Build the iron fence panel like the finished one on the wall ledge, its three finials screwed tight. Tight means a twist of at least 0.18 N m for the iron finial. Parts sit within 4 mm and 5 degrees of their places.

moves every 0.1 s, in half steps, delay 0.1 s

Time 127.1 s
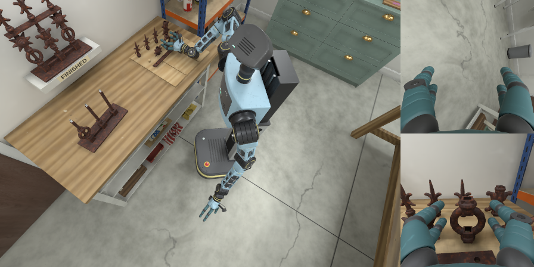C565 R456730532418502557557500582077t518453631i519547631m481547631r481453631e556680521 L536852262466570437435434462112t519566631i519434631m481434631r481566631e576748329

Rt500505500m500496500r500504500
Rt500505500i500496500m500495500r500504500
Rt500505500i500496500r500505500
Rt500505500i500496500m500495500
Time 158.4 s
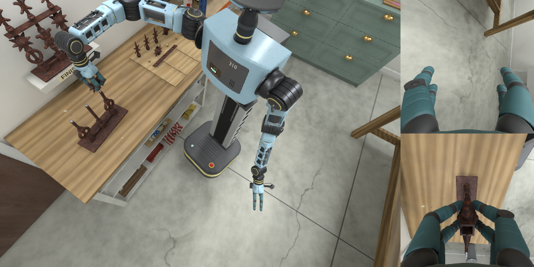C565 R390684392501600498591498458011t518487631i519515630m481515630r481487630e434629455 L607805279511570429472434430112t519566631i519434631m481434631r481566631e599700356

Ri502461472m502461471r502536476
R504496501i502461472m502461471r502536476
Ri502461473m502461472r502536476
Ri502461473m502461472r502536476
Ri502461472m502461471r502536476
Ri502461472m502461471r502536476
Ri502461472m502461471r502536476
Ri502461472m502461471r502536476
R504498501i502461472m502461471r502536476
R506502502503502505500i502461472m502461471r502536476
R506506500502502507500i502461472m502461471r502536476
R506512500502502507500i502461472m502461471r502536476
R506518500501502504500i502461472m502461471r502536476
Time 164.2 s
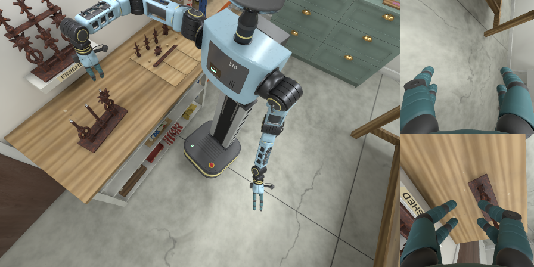C565 R386679410488599503552509415036t519473631i519526631m481526631r481474631e440631471 L608805279511570429472434430112t519566631i519434631m481434631r481566631e599700357

R493488654495568511500
R501494663493566510500
R506498666493564510500
R514502668493564508500e586534577
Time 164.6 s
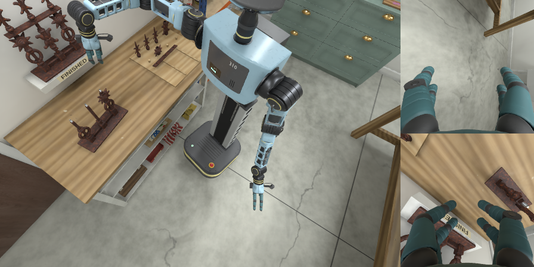C565 R385677434483598505517508402036t519473631i519526631m481526631r481474631e451635485 L607805279511570429472434430112t519566631i519434631m481434631r481566631e599700357

R520504668493562508500
R527508666491560508500
R533512666492558506500
R539514666490558505500e589536545
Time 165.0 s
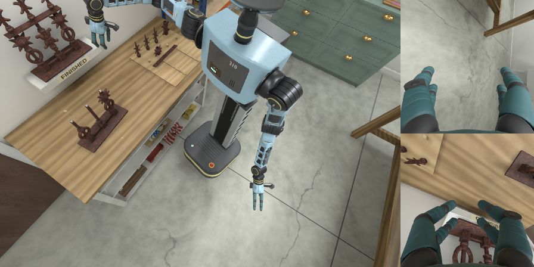C565 R387678461480598506483503401036t519473631i519526631m481526631r481474631e465640496 L608805279511570429472434430112t519566631i519434631m481434631r481566631e599700356

R544516663490558505500
R551518661491558504500
R556522658491558504500
R563522656491558502500e580524519
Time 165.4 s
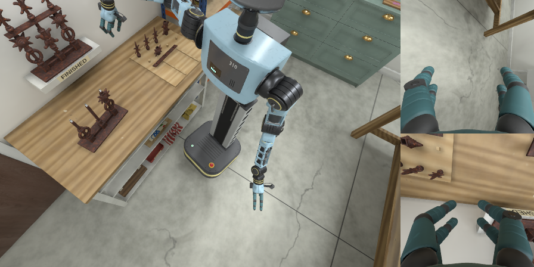C565 R394681487480598507453496412036t519473631i519526631m481526631r481474631e479645501 L608804279511570429472434430112t519566631i519434631m481434631r481566631e599700356

R568524653489558501500e575524513
R573526650489558501500e568522509
R578530648489558501500e565518506
R583532643490560499500e557514504
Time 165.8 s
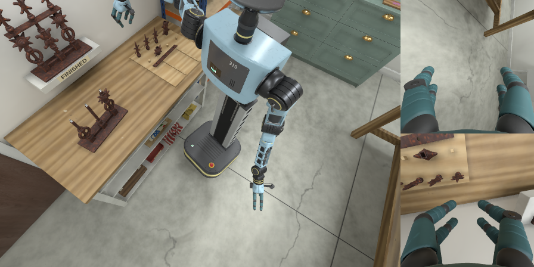C565 R405685511481598507428491431036t519473631i519526631m481526631r481474631e491648503 L608804279511570429472434430112t519566631i519434631m481434631r481566631e599700356

R588534640490560499500e549514502
R592536635488562497500
R598538630488564497500
R600542623489566495500
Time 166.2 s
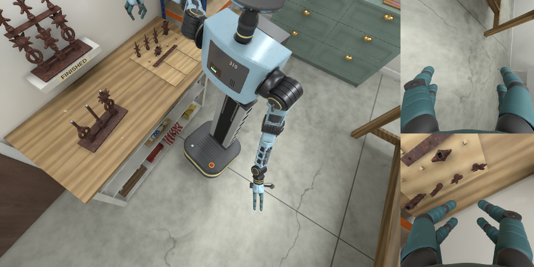C565 R418690533484599505410488459036t519473631i519526631m481526631r481474631e498650503 L608804279511570429472434430112t519566631i519434631m481434631r481566631e599700356

R600544616489568495500
R597546605490568493500
R593546596492568493500
R585548581492568491500
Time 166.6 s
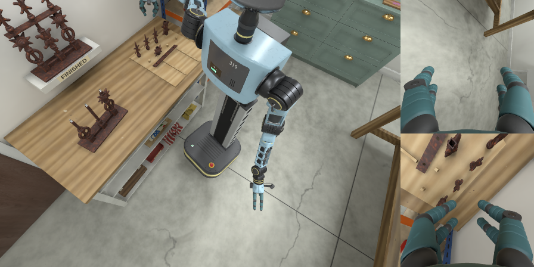C565 R434698552488599503401489495036t519473631i519526631m481526631r481474631e500650503 L608804279511570429472434430112t519566631i519434631m481434631r481566631e599700356

R577548570493568490500
R565550556493568490500
R552550542495566490500
R536546527495562490500
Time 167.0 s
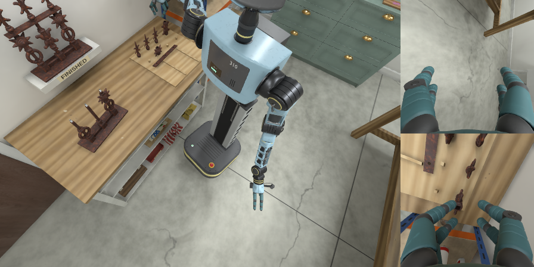C565 R446706563494600501405494531036t519473631i519526631m481526631r481474631e497651503 L608804279511570429472434430112t519566631i519434631m481434631r481566631e599700356

R522542517496552491500
R512542508498538493500
R506540502
R502530499
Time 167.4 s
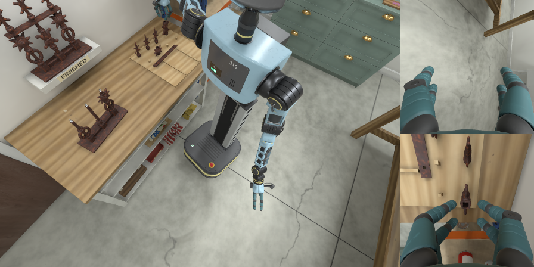C565 R450713566499600500417499556036t519473631i519526631m481526631r481474631e492652502 L608804279511570429472434430112t519566631i519434631m481434631r481566631e599700356

R501516498
hold
hold
hold
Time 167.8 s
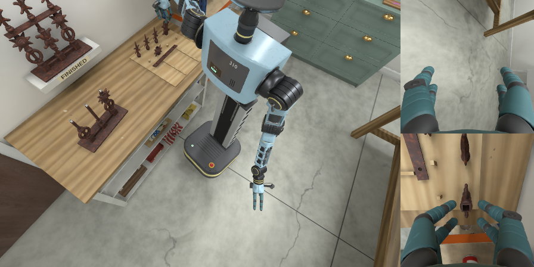C565 R450716566499600500419500558036t519473631i519526631m481526631r481474631e491653502 L608804279511570429472434430112t519566631i519434631m481434631r481566631e599700356

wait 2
R499498496
R497498495
hold
R499498496
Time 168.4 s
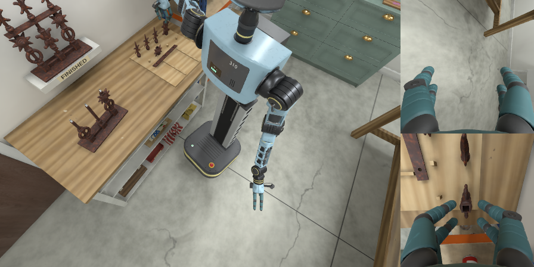C565 R450716566499600500418500558036t519473631i519526631m481526631r481474631e491653502 L608804279511570429472434430112t519566631i519434631m481434631r481566631e599700356

hold
hold
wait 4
R503510497501502498500
R504524495
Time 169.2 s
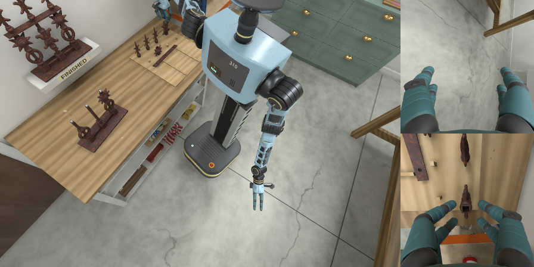C565 R450717566500600500419500558036t519473631i519526631m481526631r481474631e491653502 L608804279511570429472434430112t519566631i519434631m481434631r481566631e599700356

R504536495
R501542496
R501542498
R501536498
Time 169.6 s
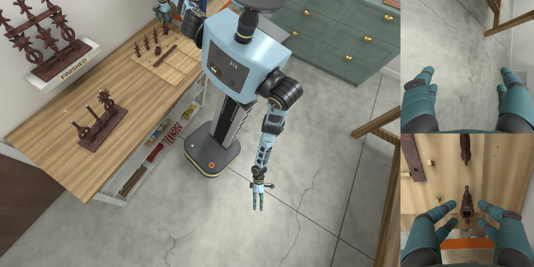C565 R451723566500600500419500559036t519473631i519526631m481526631r481474631e489655501 L608804279511570429472434430112t519566631i519434631m481434631r481566631e599700356

R501524498
hold
hold
Rt500505500i500495500m500495500r500505500
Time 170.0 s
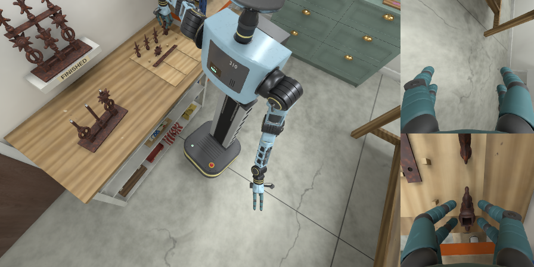C565 R451726566500600500419500559036t519473631i519526631m481526631r481474631e487656500 L608804279511570429472434430112t519566631i519434631m481434631r481566631e599700356

hold
Rt500505500i500495500r500505500
Rt500505500i500495500m500495500r500505500
Rt500505500i500495500r500505500
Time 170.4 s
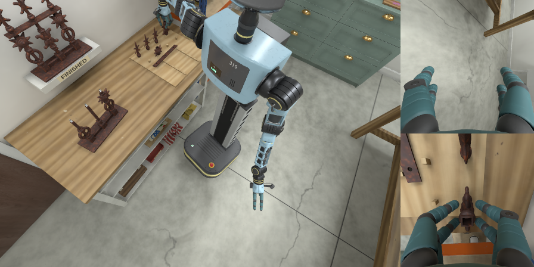C565 R451726566500600500419500559025t519480631i519521631m481521631r481479631e487656500 L608804279511570429472434430112t519566631i519434631m481434631r481566631e599700356

Rt500505500i500495500m500496500r500505500
Rt500505500i500495500m500496500r500505500
Rt500505500i500495500m500496500r500505500
Rt500505500i500495500m500496500r500505500
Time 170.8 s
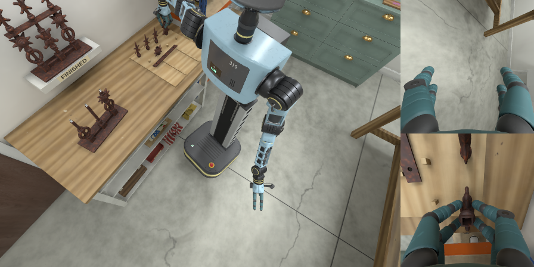C565 R451726566500600500419500559013t519486631i519515631m481516631r481485631e487656500 L608804279511570429472434430112t519566631i519434631m481434631r481566631e599700356

Rt500501500i500495500m500496500r500505500
Rt500499500i500500499m500496500r500505500
Rt500503499i500498499m500499500r500502499
Rt500514494i500483492m500485493r500517492
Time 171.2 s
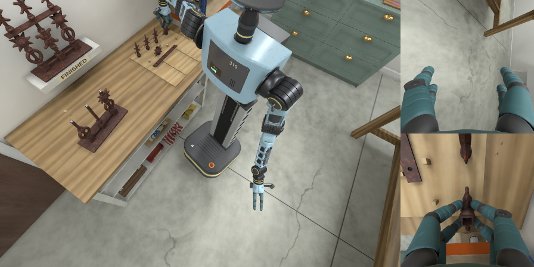C565 R451726566500600500419500559011t519486632i519514631m481514631r481488632e487656500 L608804279511570429472434430112t519566631i519434631m481434631r481566631e599700356

Rt500523488i500469482m500470482r500530481
Rt500527484i500460472m500462473r500538472
Rm500463474r500537473
hold
hold
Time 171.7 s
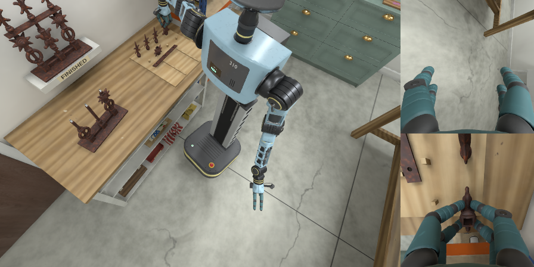C565 R451726566500600500419500559006t519490630i519512631m481512630r481490630e487656500 L608804279511570429472434430112t519566631i519434631m481434631r481566631e599700356

R501480498
R499460498
R491440495503500505500
R479428492503500511500
R449422483505500518500
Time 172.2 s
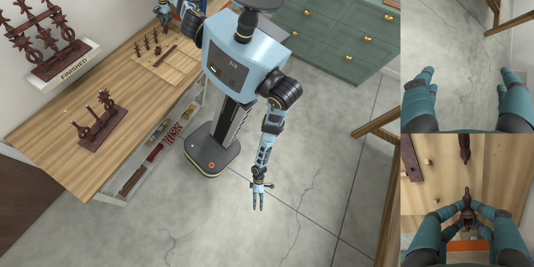C565 R450721566499600501419499559006t519490630i519512631m481512630r481490630e492655502 L608804279511570429472434430112t519566631i519434631m481434631r481566631e599700356

R417422470504498522500
R392428450504498522500
R378432431505498520500
R378436412504498516500
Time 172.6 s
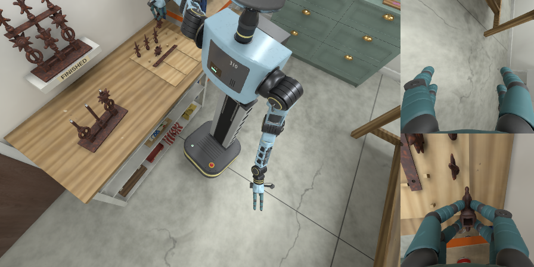C565 R437710561488599503419489558006t519490630i519512631m481512630r481490630e493654502 L608804279511570429472434430112t519566631i519434631m481434631r481566631e599700356

R383440400502498513500
R391442387503498511500
R400446379502498509500
R406448371502498509500
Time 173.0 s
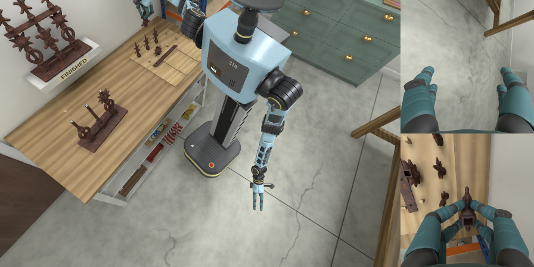C565 R418701546482598505420482557006t519490630i519512631m481512630r481490630e491655501 L608804279511570429472434430112t519566631i519434631m481434631r481566631e599700356

R412450364500498506500
R422452359
R428452354499496504500e460500493
R435454352e457498492
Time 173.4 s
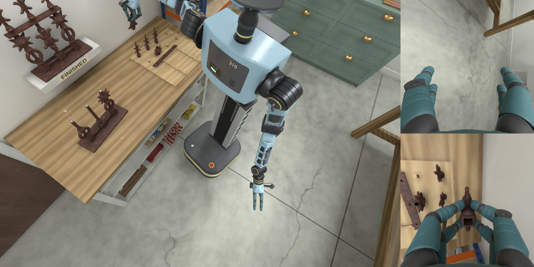C565 R404693526479598506420479556006t519490630i519512631m481512630r481490630e487655501 L608804279511570429472434430112t519566631i519434631m481434631r481566631e599700356

R440456349e449494489
R445458346500498500500e445488488
R450458344e440484485
R454460343500498500500
